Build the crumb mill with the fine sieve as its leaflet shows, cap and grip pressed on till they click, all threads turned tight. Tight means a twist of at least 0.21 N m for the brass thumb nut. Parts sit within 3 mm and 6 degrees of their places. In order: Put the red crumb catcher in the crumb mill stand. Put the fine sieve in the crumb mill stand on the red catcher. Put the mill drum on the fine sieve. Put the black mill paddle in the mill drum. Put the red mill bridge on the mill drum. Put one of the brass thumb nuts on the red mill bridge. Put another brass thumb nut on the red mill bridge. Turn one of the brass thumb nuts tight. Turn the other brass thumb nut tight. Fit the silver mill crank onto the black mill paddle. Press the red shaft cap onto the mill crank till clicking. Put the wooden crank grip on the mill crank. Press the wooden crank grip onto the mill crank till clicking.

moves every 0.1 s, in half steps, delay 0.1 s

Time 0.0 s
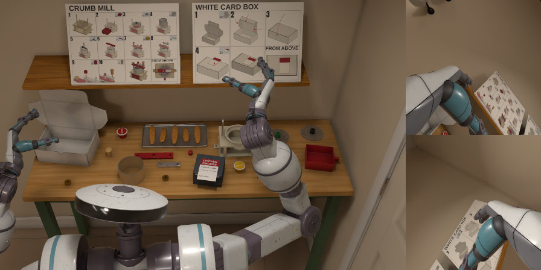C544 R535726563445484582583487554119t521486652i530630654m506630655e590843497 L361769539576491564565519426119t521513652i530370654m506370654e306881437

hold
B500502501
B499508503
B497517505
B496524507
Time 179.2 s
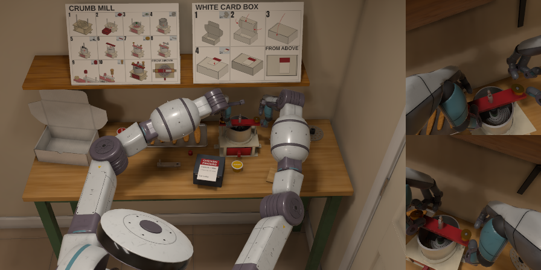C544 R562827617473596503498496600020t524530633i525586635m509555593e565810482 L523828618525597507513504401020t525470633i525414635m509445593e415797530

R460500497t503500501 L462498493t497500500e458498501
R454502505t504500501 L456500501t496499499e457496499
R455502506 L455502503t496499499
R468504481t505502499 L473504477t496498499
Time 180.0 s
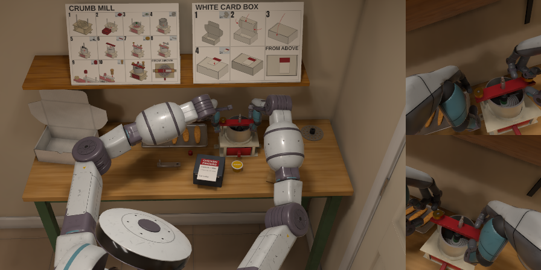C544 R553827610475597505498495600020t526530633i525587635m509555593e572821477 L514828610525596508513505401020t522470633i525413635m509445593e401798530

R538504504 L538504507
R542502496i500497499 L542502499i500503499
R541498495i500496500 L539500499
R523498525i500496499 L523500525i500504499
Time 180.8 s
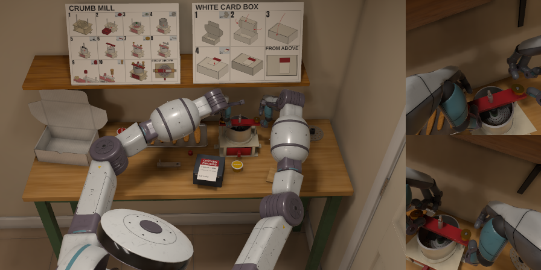C544 R562827617473596503498496600020t524530634i525585635m509555593e565811483 L523828618525597507513504401020t525470633i525414635m509445593e415797530

R460500497 L462500493e458502501
R455502506t504500500 L457500502t497499499e460502500
R454504509 L458502507t497498499
R470504497t505502499 L475502496t496498499
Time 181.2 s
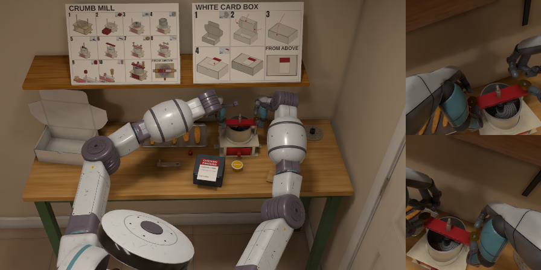C544 R557827616474596504498495600022t521528634i525587635m509555593e566813481 L517828616525597508512505401022t526472634i525414635m509445593e407797530

R499504481 L499502481t498498499
R529500479t501501499 L527498480t500499500
R541500488t499500500 L542496489t502500500
R528500497 L529500499
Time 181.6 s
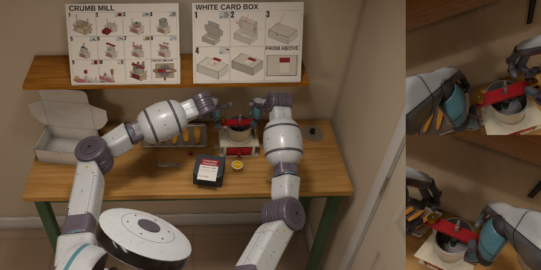C544 R554827614475597504498495600020t526530633i525587635m509555593e569817480 L515828614525596508513505401020t523470633i525414635m509445593e404797530

hold
Rt499500500
hold
hold
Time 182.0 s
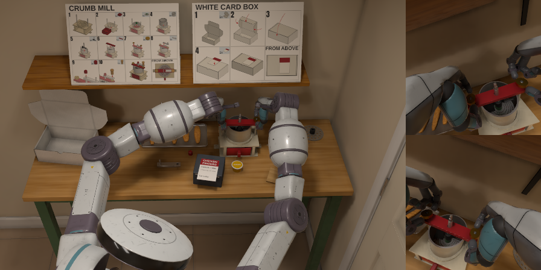C544 R558827614474596504498495600020t525530633i525587635m509555593e570816480 L519828614525597507513504401020t524470633i525414635m509445593e408797530

hold
R503502500 L504502499
R503502500
R502500499 L502500499
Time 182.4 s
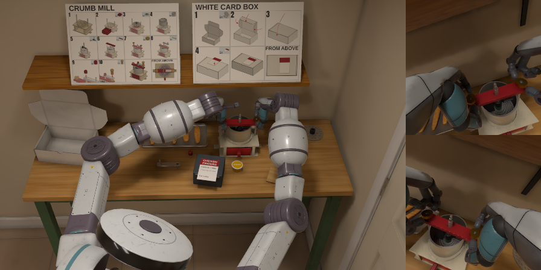C544 R558827613474596504498495600020t525530633i525587635m509555593e570816479 L519828614525597508513504401020t524470633i525414635m509445593e408797530

hold
hold
hold
hold
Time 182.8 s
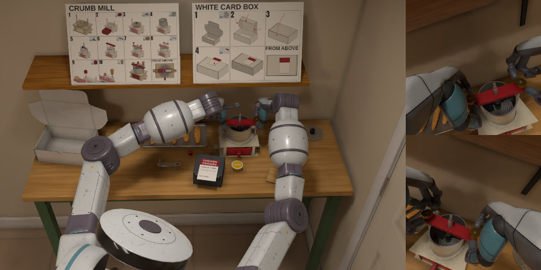C544 R559827613474596504498495600020t525530633i525587635m509555593e570816479 L519828614525597508513504401020t524470633i525414635m509445593e408797530

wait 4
R498500501
R497500502
hold
hold
hold
R481498494 L482498493
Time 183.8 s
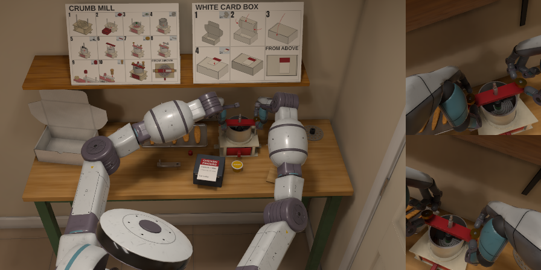C544 R558827614474596504498495600020t525530633i525587635m509555593e570816480 L519828614525597507513504401020t524470633i525414635m509445593e408797530

R464498489 L468498487e462496499
R467500482 L470498480e464496499
R484500475 L487498475e476498498
R511502484 L510500487
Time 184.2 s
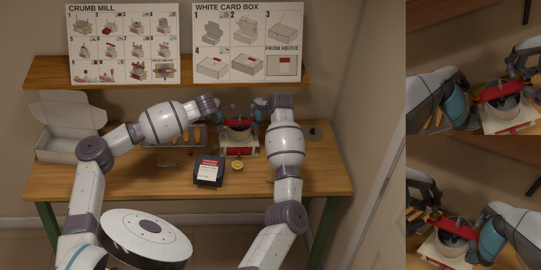C544 R552827612474597504498495600020t524530633i525587635m509555593e571819478 L515828611525596508513505401020t524470633i525414635m509445593e402797530

R530498500 L530500503
R535502507498500501500 L538502507
R538502504 L542504504
R542502496 L543502498i501504499
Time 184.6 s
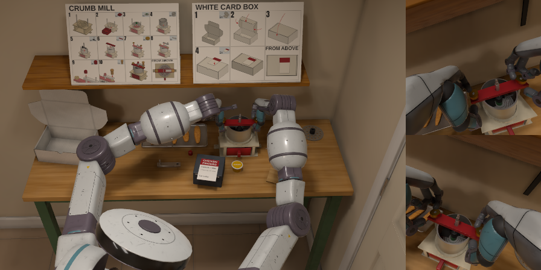C544 R556827610474597504497495600021t524530633i526588635m509555593e572819478 L518827611525596508513504401022t524470633i525410635m509445593e405797530

R539500496 L540500498i501505499
R523500525i500496499 L522500526
R500500554 L499500556i500501500e523494498
R477502542i500499500 L477504542i500499500
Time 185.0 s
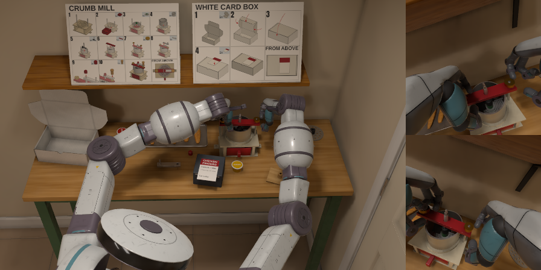C544 R564827612473596504498495600020t524530633i525587635m509555593e571816478 L526827612525597507512504401020t524470633i526415635m509445593e414797530

R467502512 L466502511
R466500495i500501500 L467498492
R457502499t504500501 L464498495t498500500
R453502507 L460500503t498500500
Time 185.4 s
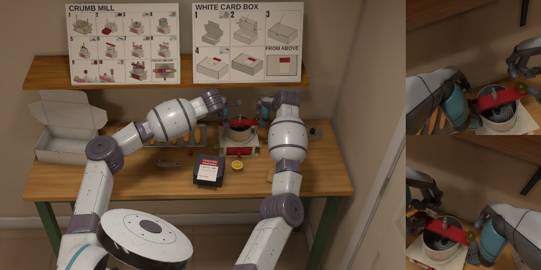C544 R560827616474596504498496600020t521530633i525586635m509555593e566813482 L521828617525597507512504401021t526471633i526414635m509445593e411796530

R456502508t504501500 L461504504t497499500
R476504481e526524481 L477504475
R502502449 L498502447
R524500455 L521496457t500499500
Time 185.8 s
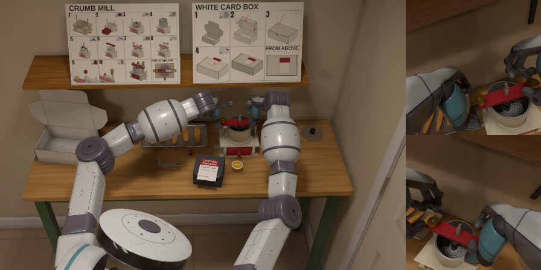C544 R550827616474597504498495600020t525530633i525587635m509555593e567817481 L513828615525596508513504401021t523470633i526414635m509445593e402797530

R534500485t499499500 L532496489t501500500e526492501
R534500505 L536502508i500501500e538490501
R536502505 L542504506e540494500
R542502496t499500500i499498500 L545502497i501505500
